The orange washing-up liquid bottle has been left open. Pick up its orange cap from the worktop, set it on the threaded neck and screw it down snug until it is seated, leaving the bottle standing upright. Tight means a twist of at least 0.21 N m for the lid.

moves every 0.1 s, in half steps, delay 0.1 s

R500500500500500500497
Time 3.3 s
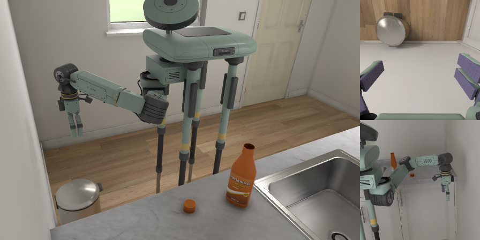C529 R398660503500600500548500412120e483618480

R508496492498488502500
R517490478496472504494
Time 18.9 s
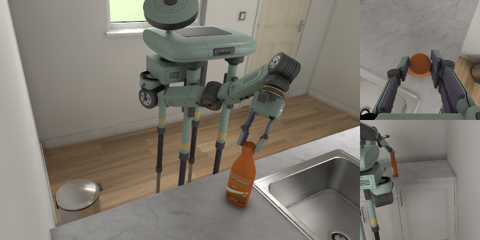C529 R560611421464581454420500561043e542615511

hold
hold
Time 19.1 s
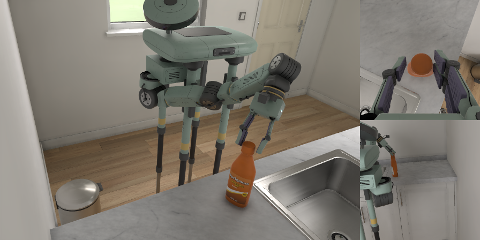C529 R560611421464581454420500561059e542615511

hold
hold
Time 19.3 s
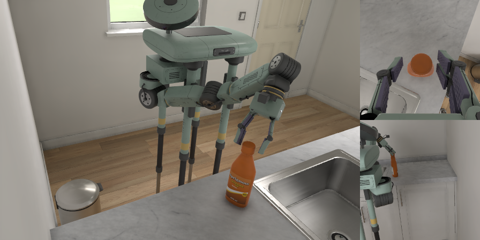C529 R560611421464581454420500561062e542615511

hold
Re496506490
hold
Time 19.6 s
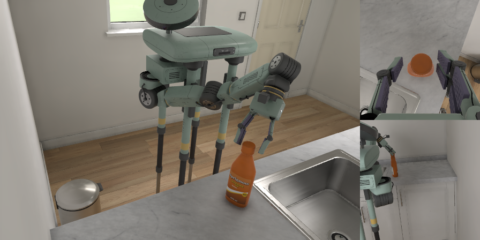C529 R560611421464581454420500561063e541615510

R500502498500490500500
R502500500500474498500
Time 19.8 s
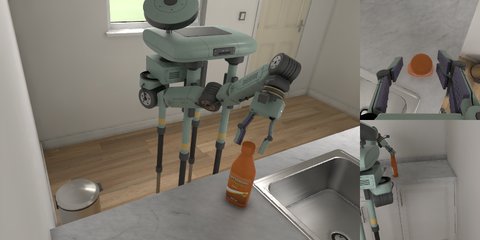C529 R560611421466581453419500558063e542617510

R500502502500458498500
R496506500502446500500
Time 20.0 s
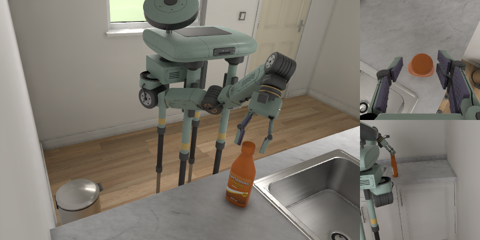C529 R560611421474581448411500545063e546623512

R496506500502440500500e516552506
R496504500502438500500
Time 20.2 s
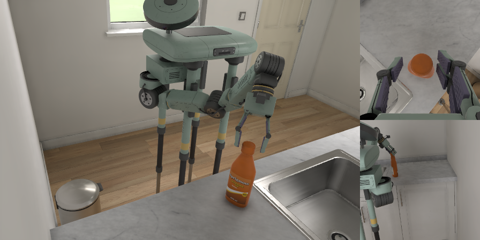C529 R559612421487582444403500523063e548629513

R496504500502438502500
R498504500502438502500
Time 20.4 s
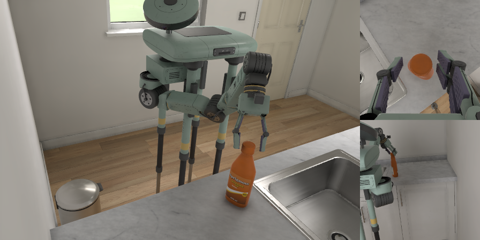C529 R559613421500582443400500499063e549631513

R498506500502436502500
R498506498502436500500e494484494
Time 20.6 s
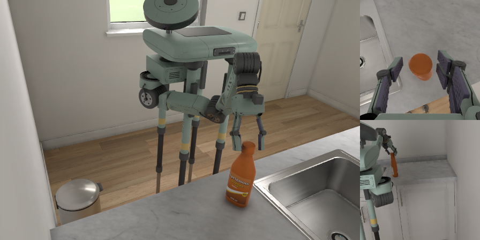C529 R559613421514583445403499475063e549632513

R498504498502436500500e492470496
R498504500502436502500e492452504
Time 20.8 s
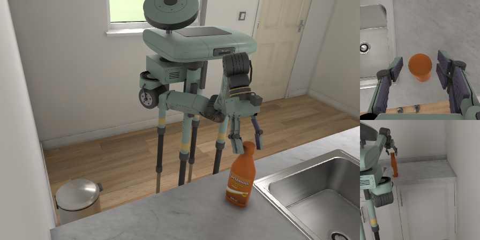C529 R559614421527583451412500452062e548629513

R498504498502436502500e486438504
R498504498502438502500e478434501
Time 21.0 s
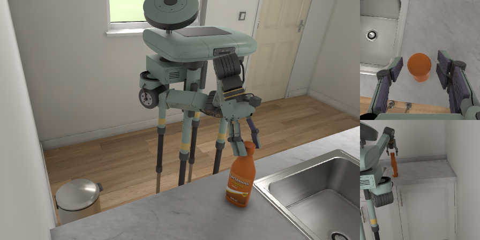C529 R558614421538584460427500432063e546622513

R498502498500440502500e468434491
R500500500500442502500
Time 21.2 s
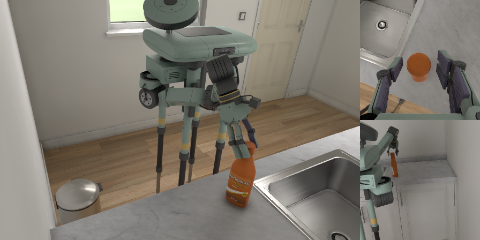C529 R558615421545584470445500417063e543615512

R500498500500456500500e465472475
R498500498500470500500
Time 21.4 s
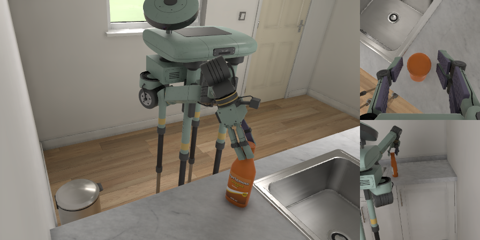C529 R558615421550584479460500408063e539611509

R498500500498484500500
hold
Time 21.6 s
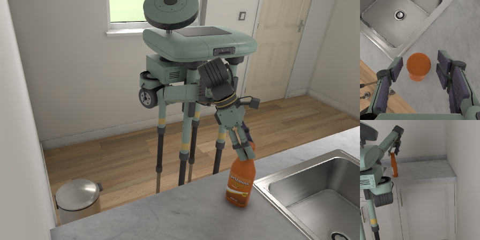C529 R558615420551584482467500406063e537610508

R502500500500500500500
hold
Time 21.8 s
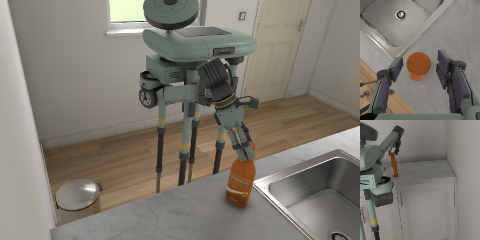C529 R558615421551584482467500406063e537611508

R500500500500500500494
hold
